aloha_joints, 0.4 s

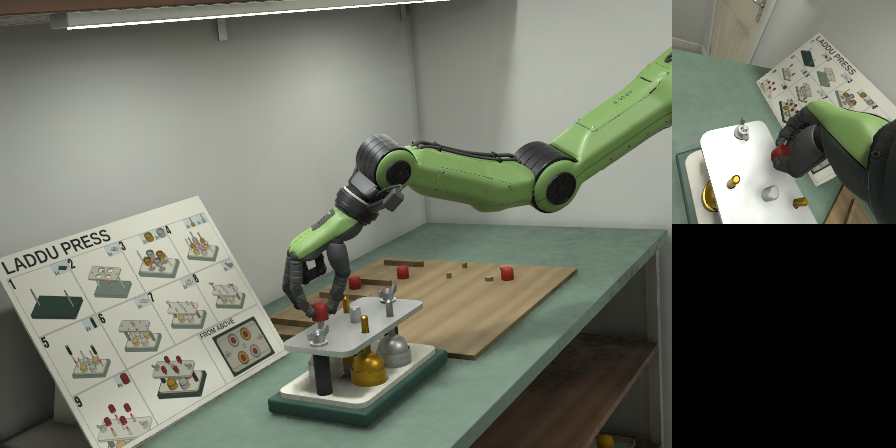R joints 53 29 53 -73 25, 677 -494 135, 2 -4 -100, 73 -69 5, 15, tips 15 31 124, 24 61 125, 6 61 125, -10 43 55. Torso joints 730. Base. Camera 1592 401 521, -72 -67 -21, -66 74 -10
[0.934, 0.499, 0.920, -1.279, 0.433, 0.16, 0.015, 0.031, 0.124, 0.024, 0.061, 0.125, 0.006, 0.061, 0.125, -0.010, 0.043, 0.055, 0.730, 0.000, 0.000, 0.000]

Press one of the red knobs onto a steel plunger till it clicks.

[0.931, 0.499, 0.944, -1.307, 0.434, 0.16, 0.015, 0.029, 0.124, 0.024, 0.062, 0.125, 0.005, 0.062, 0.125, -0.010, 0.042, 0.056, 0.730, 0.000, 0.000, 0.000]
